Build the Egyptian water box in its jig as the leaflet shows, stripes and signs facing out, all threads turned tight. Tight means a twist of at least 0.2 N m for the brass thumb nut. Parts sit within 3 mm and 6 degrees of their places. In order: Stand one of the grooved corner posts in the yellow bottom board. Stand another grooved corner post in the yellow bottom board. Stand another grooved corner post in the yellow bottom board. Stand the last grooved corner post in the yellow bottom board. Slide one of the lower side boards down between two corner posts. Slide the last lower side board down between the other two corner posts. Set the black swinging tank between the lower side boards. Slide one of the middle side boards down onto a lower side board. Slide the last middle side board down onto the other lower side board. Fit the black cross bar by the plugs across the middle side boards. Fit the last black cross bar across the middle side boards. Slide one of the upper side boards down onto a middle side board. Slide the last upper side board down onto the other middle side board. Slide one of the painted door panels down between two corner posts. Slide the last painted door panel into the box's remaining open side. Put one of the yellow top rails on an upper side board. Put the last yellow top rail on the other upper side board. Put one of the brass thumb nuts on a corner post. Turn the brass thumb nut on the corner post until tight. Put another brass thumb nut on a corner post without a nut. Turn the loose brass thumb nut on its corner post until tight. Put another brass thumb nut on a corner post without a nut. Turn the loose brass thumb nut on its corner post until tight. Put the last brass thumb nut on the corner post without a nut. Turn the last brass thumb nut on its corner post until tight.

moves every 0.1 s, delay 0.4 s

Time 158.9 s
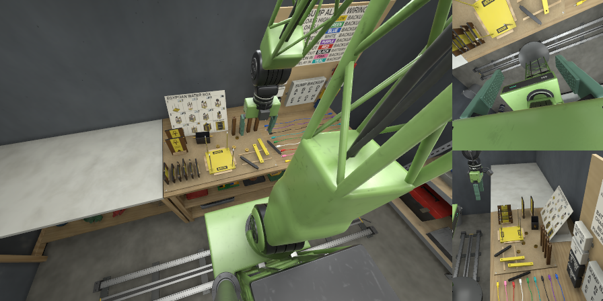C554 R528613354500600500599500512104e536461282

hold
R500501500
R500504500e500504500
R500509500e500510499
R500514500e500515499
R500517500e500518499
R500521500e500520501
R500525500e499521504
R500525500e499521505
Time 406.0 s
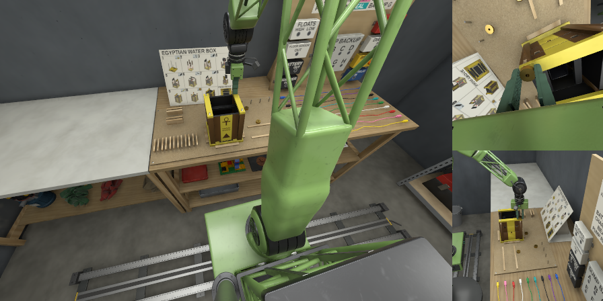C554 R509605409500600500497500400025e527468322

hold
hold
hold
hold
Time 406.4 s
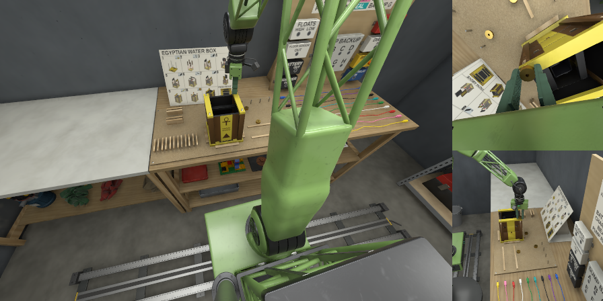C554 R509605409500600500490500401026e527468322

hold
R500501500
hold
hold
R500501500500501500510
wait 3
R500496500
R500488500
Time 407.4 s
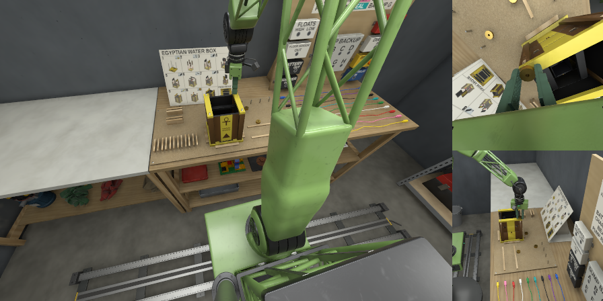C554 R509605409500600500489500401035e527468322

R501477500500498500500
R503465500500495500500
R508466499500488500503
R514481498500478500500
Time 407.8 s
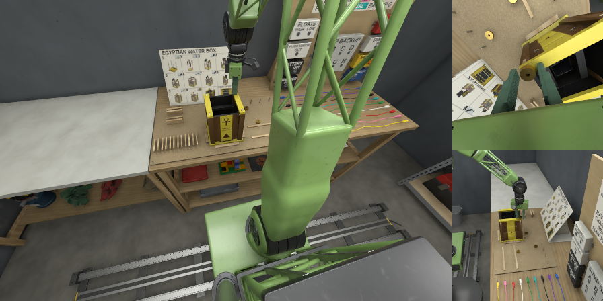C554 R509603409500600500489500401036e527468321

R517501500500472500500
R518515500500470500500
R518522499500470500500
R519525499500470500500
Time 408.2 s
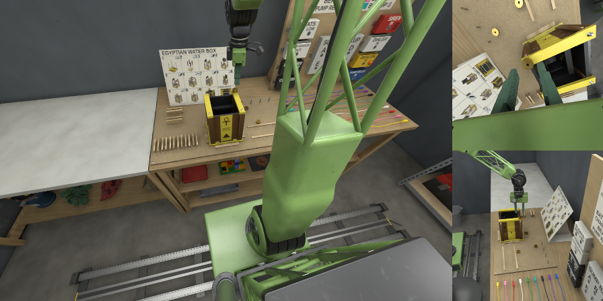C554 R512591409500600500508500400039e530466313

R519524499500470500500
R519524499500470500500
R518524499500470500500
R519524498500470499500
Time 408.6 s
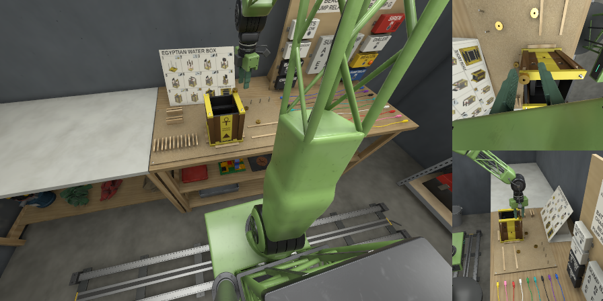C554 R520599409500600500551500414039e532467317

R518525499500469499500
R518525499500470500500
R519524499500470500500
R519524499500470500500
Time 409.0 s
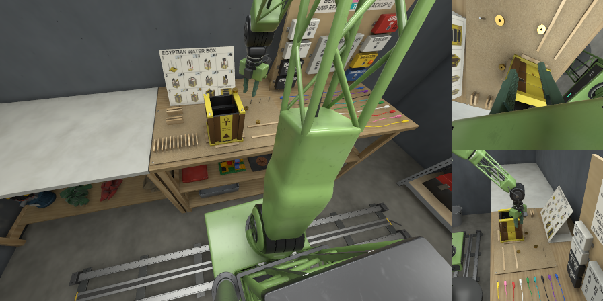C554 R528610408500600500583500445039e534468323

R518525499500470500500
R518527499501470500500
R516532499501473500500
R513539500500480499500
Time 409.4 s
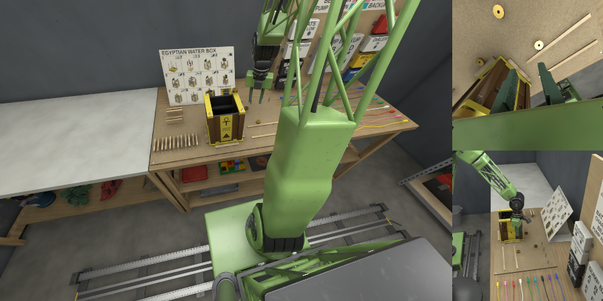C554 R536621408500600500599500488039e537471331

R508538499500487499500
R503528500500494500500
R501515499
hold
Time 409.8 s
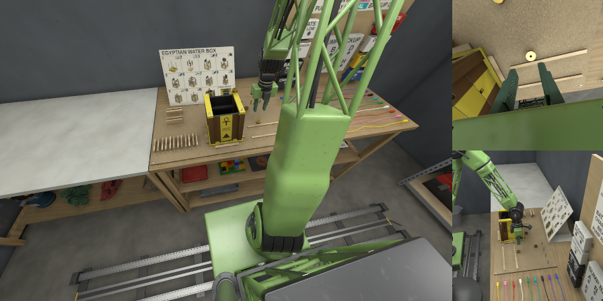C554 R543635407500600500597500526039e541476343

hold
hold
hold
hold
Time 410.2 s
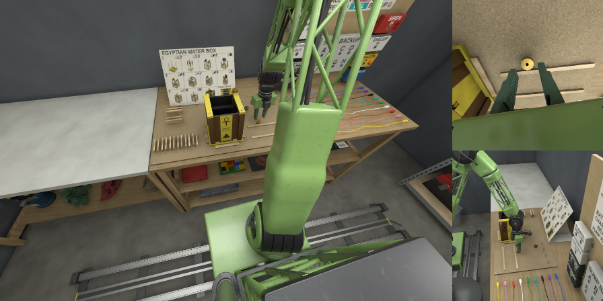C554 R544643407500600500595500531039e542479350

R499505501
R499511501
R499517501
R500519500
R500517500
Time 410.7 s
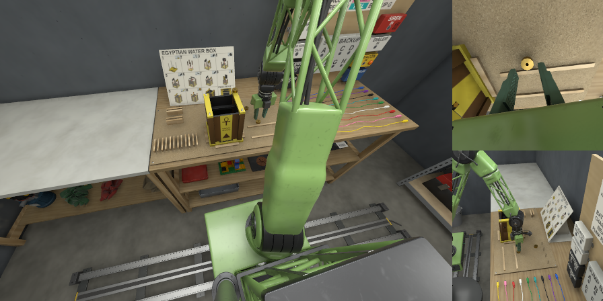C554 R544643407500600500595500531039e541480351

R500511499
R500505499
R500502500
hold
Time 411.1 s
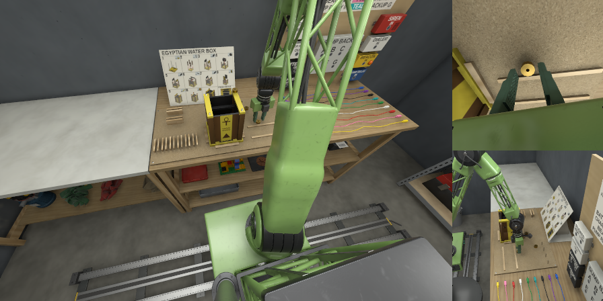C554 R544650407500600500595500531039e542483357

R500500501500500500475
hold
R500500500
hold
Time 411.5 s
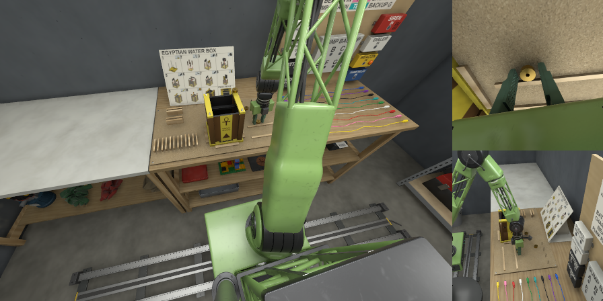C554 R544652407500600500595500531039e542484359

hold
hold
hold
hold
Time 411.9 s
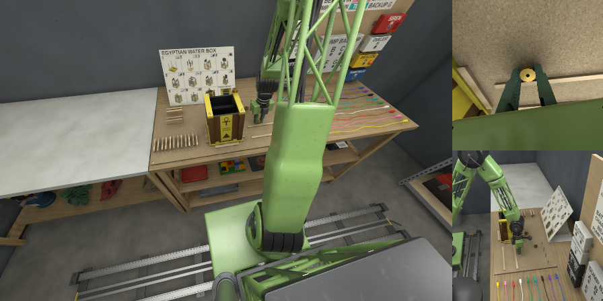C554 R544652407500600500595500531026e542484359

R500492500
R500481500
R500467499
R500457500
R499449499500499500500
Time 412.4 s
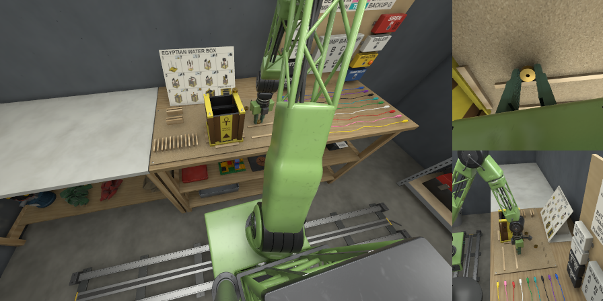C554 R544652407500600500595500531026e542484358

R498446499500498500500
R496446497500494500500
R492448495500489500500
R485455491500480500500
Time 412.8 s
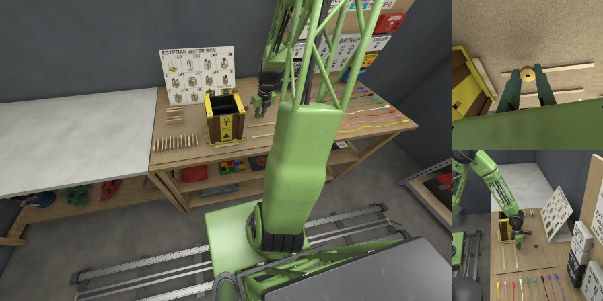C554 R544637407500600500595500531026e541475342

R480465488499473500500
R477477486499470500500
R476486486500469500500
R477491486500469500500
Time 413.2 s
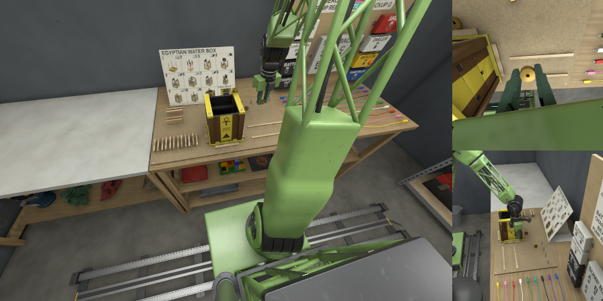C554 R541614406500600501590500543026e538468321

R477492486500469500500
R477492486499469500500
R477491485500469501500
R477492486500468501500
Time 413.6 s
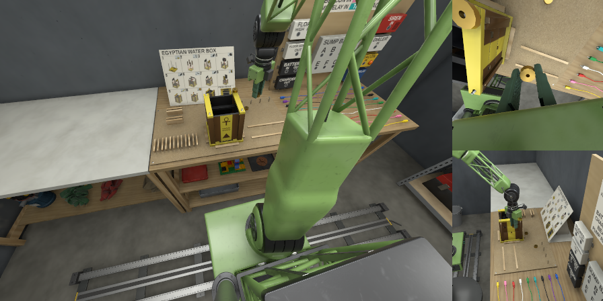C554 R531604400500600501562499579026e535465311

R476492485500468500500
R476492485500469500500
R477492485500469500500
R477492486499469500500
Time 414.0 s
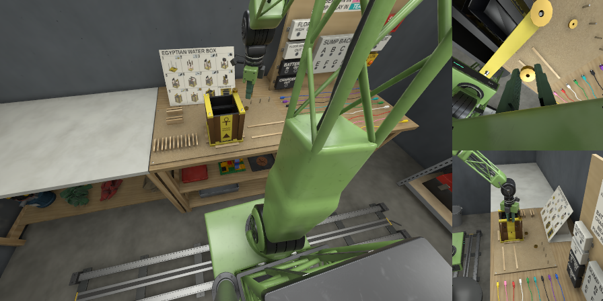C554 R521601393500600501519500598026e533464304

R476492486499469500500
R477491486500469501500
R477492486500469501500
R477492486500469500500
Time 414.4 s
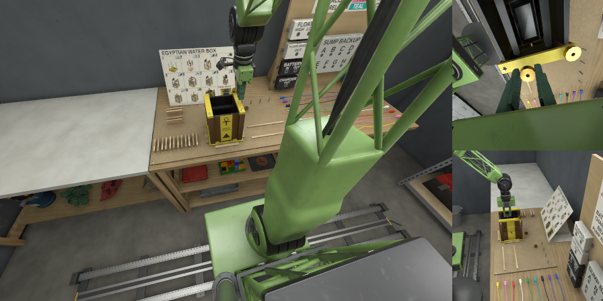C554 R511597387501600501472500596026e531463298

R476492486500469500500
R477492485499469501500
R477492485499469501500
R477492486500469500500
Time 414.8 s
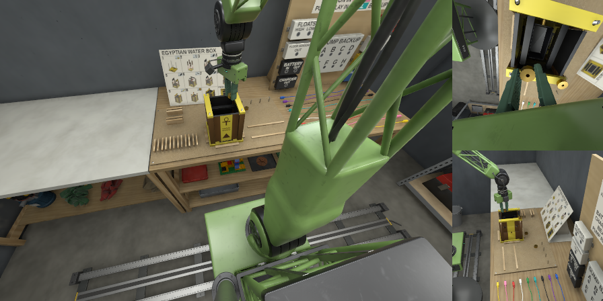C554 R501594381500600500431500573026e530462292

R477495486500469500500
R479508487500472500500
R483521489499478501500
R490524494499487501500
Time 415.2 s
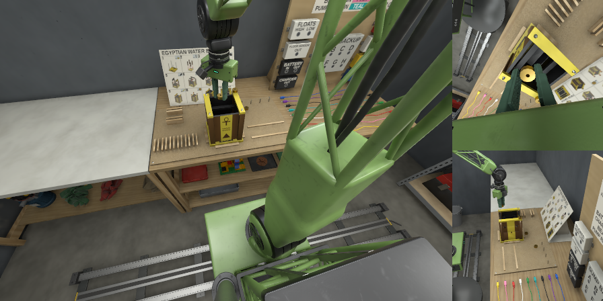C554 R490590375500600500406500533026e530461288

R497520499500495500500
R500511500
hold
R500500499
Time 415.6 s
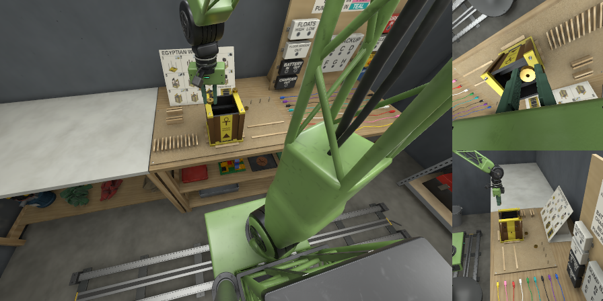C554 R482595370500600500400500496026e527462291

hold
hold
hold
hold
